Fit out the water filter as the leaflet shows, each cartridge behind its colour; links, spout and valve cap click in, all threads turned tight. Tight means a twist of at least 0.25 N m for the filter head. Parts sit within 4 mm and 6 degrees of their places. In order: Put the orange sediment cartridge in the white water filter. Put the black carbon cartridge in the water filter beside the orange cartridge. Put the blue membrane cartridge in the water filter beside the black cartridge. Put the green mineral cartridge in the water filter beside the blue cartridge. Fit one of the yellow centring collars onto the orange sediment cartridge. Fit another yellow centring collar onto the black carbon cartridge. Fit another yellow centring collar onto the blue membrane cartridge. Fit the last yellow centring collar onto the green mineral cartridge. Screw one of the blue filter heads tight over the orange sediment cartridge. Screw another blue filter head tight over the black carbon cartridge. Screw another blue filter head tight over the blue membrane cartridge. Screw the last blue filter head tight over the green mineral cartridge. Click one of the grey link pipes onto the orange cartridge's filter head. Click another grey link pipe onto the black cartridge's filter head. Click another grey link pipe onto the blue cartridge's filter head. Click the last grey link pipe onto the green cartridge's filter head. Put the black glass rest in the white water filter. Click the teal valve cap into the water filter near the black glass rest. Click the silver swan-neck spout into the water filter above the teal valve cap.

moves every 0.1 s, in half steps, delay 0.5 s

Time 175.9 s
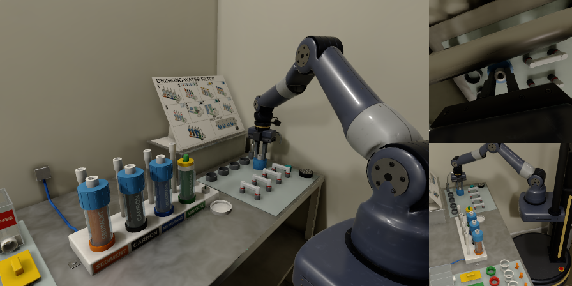C518 R550595488499600500574501433022e570494418

R492456490500492500500
R476440472502464499500
R462436455500436500500
R453442446500420500500
R453454446500416500500
R453460446500414500500
R455466445498414501500
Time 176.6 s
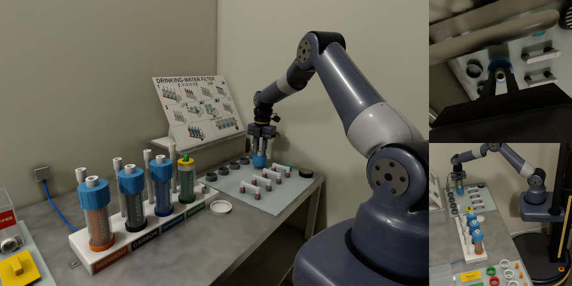C518 R549589487499600500578501438022e570491416

R458470448498414501500
R459472452500414500500
R461474452500416500500
R461476452500416500500
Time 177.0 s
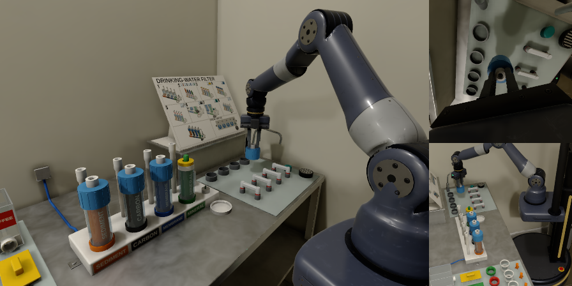C518 R538578476499600501600501494022e567481407

R462476455500414500500
R462474455500414500500
R462474455500414500500
R462476455500414500500
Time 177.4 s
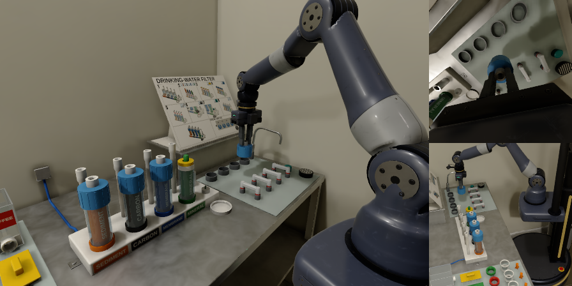C518 R529571465499600500583501556022e564475398

R465476457500416500500
R463476457500414500500
R463476457500414500500
R462474455500414500500
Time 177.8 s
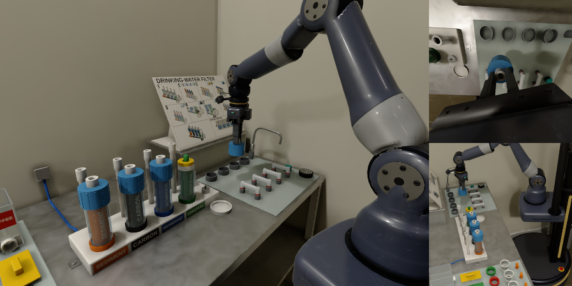C518 R520566455499600500531500595022e562471391

R462474454498414501500
R462474454498414501500
R462474454500414500500
R461474452500416500500
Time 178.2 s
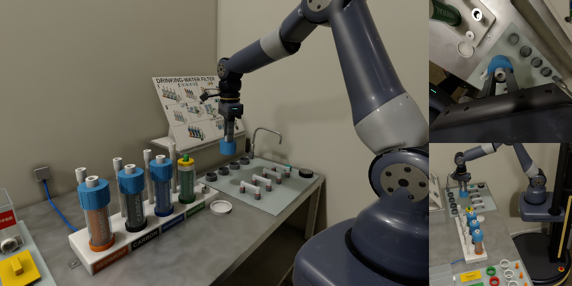C518 R511561445499600500466499594022e560469385

R457474451501414502500
R456472449501414502500
R455472445500416500500
R449474441500416500500
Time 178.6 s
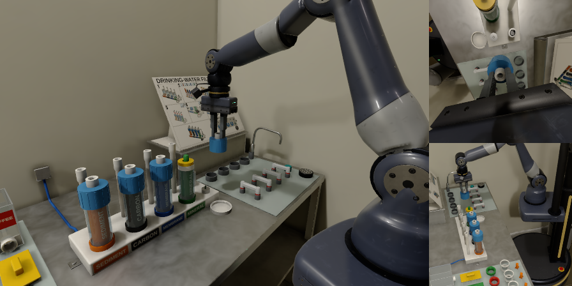C518 R502556435499600500416500554022e558467379

R449480439500420500500
R452488444500432500500
R463502457498454501500
R479514473498476501500
